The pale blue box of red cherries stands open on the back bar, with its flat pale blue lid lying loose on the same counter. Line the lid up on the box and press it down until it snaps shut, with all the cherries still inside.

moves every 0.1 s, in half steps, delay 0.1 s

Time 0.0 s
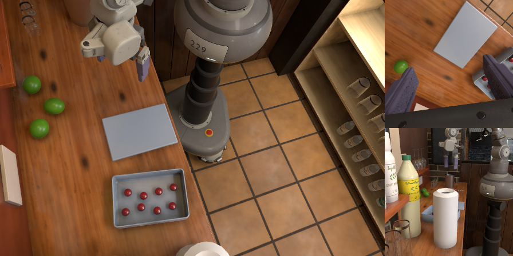C566 R476643347500600500590500456094e522533397

hold
R502500499501498502500
R501500497501494506500
R504498494500488513500
R506498488501482520500
R507498483502476528500
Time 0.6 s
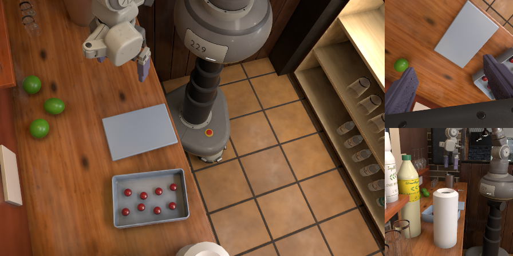C566 R476643346498600500591502458094e522533397

R510498480502472532500
R511500477502468537500
R511500477502468537500
R509510478502468537500
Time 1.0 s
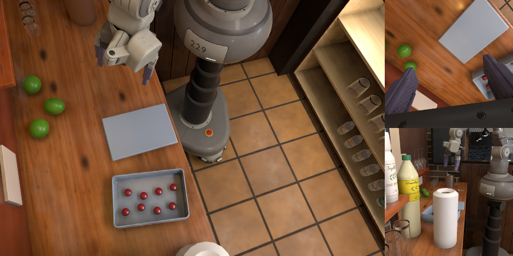C566 R478643343482598500594517471094e527532397

R509528478502468537500
R507556479502468537500
R507582479502466537500
R508602480502466537500
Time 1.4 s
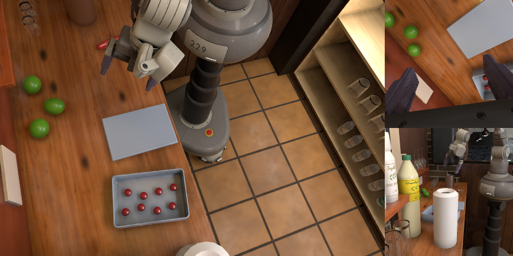C566 R479646340463593496592536488094e533532393

R508612480502466537500
R511612486502468532500
R512600488501472530500e748696333
R510584489501474530500e750730366
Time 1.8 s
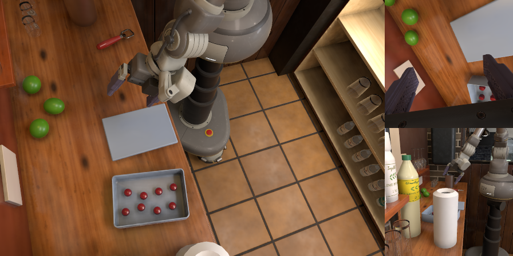C566 R479663337448585490585553504094e548544373

R506576484500474531500e724752403
R501580479499472534500e689764440
R499576480500474531500
R499564485499478525500
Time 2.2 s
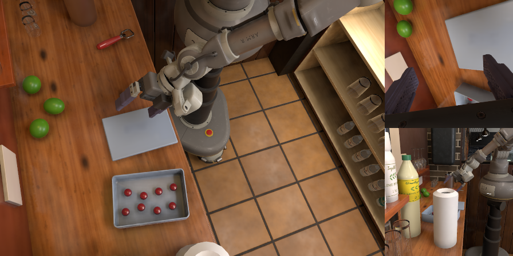C566 R481677335438577483575564516094e582578354

R500540491500486518500
hold
hold
hold
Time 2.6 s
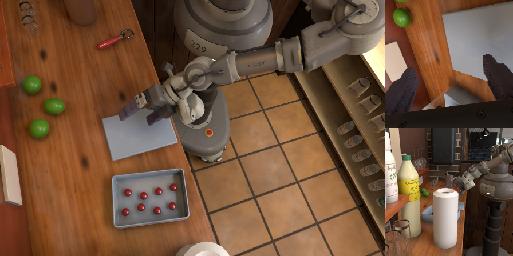C566 R481685333432569477566572522094e595603353

hold
R498512501
R498526501
R498544501
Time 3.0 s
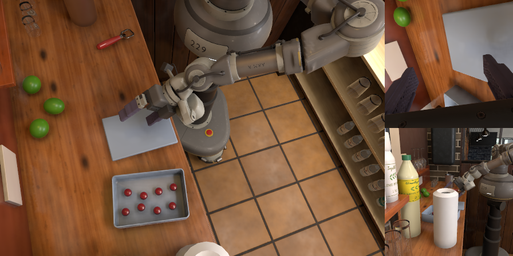C566 R481686333431569477565573522094e595604353

R501552502
R506546499
R515534495
R531520487
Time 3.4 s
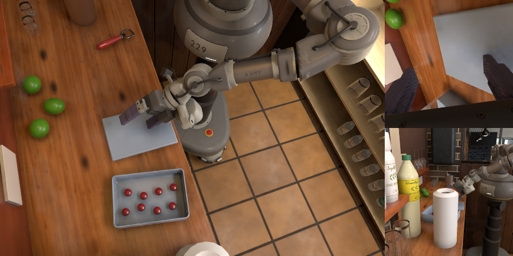C566 R481693333431569477565573523094e595611352

R547510482
R558504477
R561502475
R554502478
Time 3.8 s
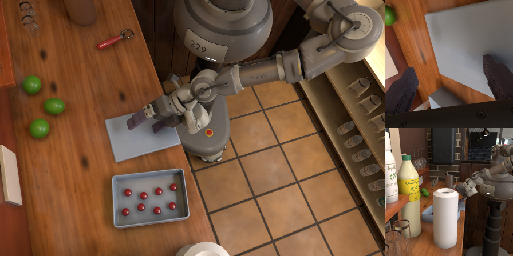C566 R487695331431569477565573522094e598610355

R544502481
R528502489
hold
hold
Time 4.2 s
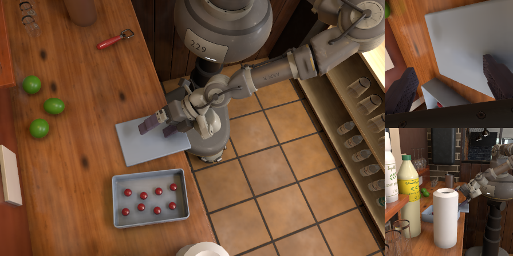C566 R494695328431569477565573522093e602606357

R502502499
hold
hold
R503494501
R505486502499500503500
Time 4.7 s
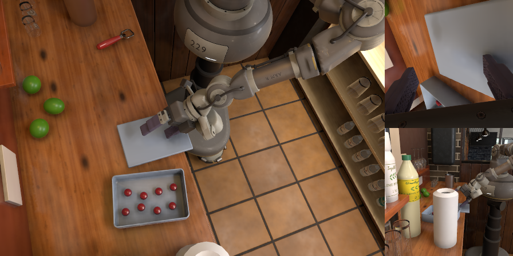C566 R495695328431569477565573522093e602605358

R514476506495500509500
R528470513493500517500
R549472523491498527500
R566476530489498537500
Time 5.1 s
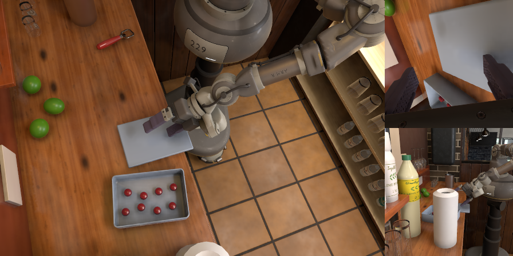C566 R498692329428565475561576521094e606605361

R577482536485498543500
R582484536484500545460
R580494537482500546460
R574506533483500548460
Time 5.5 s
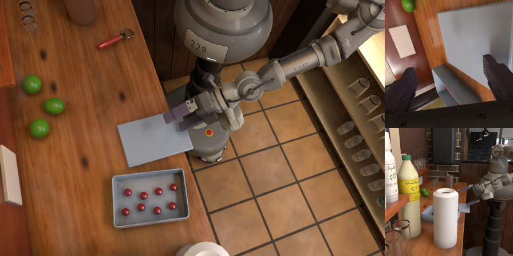C566 R509689334416546471544589515094e623618380

R562532528483500548500e534620626
R552556521483500548500e509630602
R541576516484500545461
R530584512487500542500
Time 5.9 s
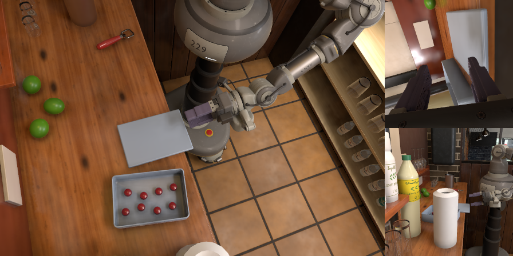C566 R519694338408521468520598507054e630636401

R520574510490500534500
R514558506492500524500
R507534505
hold
